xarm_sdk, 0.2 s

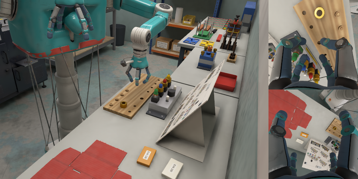R 416 -199 1242, 0 0 -100, 0 100 0, 126, tips 0 -73 123, 72 0 123, 0 72 123, -72 0 123. L 417 134 952, 1 1 -100, -82 -57 -1, 44, tips 0 29 123, 29 0 123, 0 -29 123, -29 0 123. Base. Camera 1009 -571 1434, -57 65 -50, 73 68 6
right.set_servo_cartesian([416.4, -199.1, 1241.6, 180.0, -0.1, -180.0])
right.set_gripper_position(850)
right.move_thumb(0.0, -72.5, 123.2)
right.move_index(72.4, 0.0, 123.3)
right.move_middle(0.0, 72.4, 123.3)
right.move_ring(-72.4, 0.0, 123.3)
left.set_servo_cartesian([416.7, 134.2, 952.3, -179.6, 0.1, -55.3])
left.set_gripper_position(299)
left.move_thumb(0.0, 28.8, 122.7)
left.move_index(29.1, 0.0, 123.1)
left.move_middle(0.0, -28.9, 122.9)
left.move_ring(-28.8, 0.0, 122.7)
base.move(0.0, 0.0, 0.0)

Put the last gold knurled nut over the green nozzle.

right.set_servo_cartesian([416.3, -199.0, 1241.7, 180.0, -0.1, -180.0])
left.set_servo_cartesian([399.4, 101.1, 919.9, -179.6, -0.4, -41.3])
left.move_thumb(0.0, 28.9, 122.7)
left.move_index(28.7, 0.0, 123.1)
left.move_middle(0.0, -28.5, 122.9)
left.move_ring(-28.5, 0.0, 122.6)
base.move(-0.1, 0.0, 0.0)
